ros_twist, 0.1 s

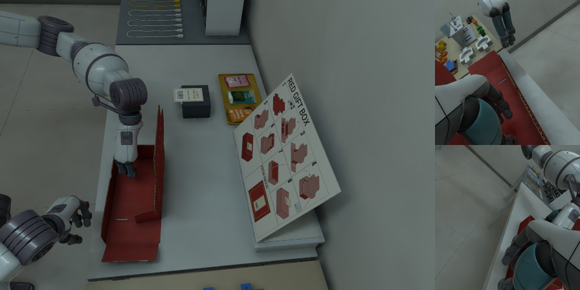R 537 -216 94, 16 -2 -99, 9 100 -1, 25, tips 21 35 153, 30 81 155, 6 81 154. L 659 19 74, 1 21 -98, 5 98 21, 31, tips 21 -32 154, 30 -84 154, 5 -84 154. Base. Camera 799 -627 953, 14 62 -77, 99 -13 8

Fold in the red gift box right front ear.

right_twist: {linear: {x: 0.007, y: -0.001, z: -0.034}, angular: {x: 0.00, y: 0.00, z: 0.00}}
right_gripper: {position: 0.026}
right_thumb: {thumb_x: 0.000, thumb_y: 0.000, thumb_z: 0.000}
right_index: {index_x: 0.000, index_y: 0.000, index_z: 0.000}
right_middle: {middle_x: 0.000, middle_y: 0.000, middle_z: 0.000}
left_twist: {linear: {x: 0.000, y: 0.000, z: -0.088}, angular: {x: 0.00, y: 0.00, z: 0.05}}
left_gripper: {position: 0.031}
left_thumb: {thumb_x: 0.000, thumb_y: 0.000, thumb_z: 0.000}
left_index: {index_x: 0.000, index_y: 0.000, index_z: 0.000}
left_middle: {middle_x: 0.000, middle_y: 0.000, middle_z: 0.000}
cmd_vel: {linear: {x: 0.000, y: 0.000}, angular: {z: 0.00}}
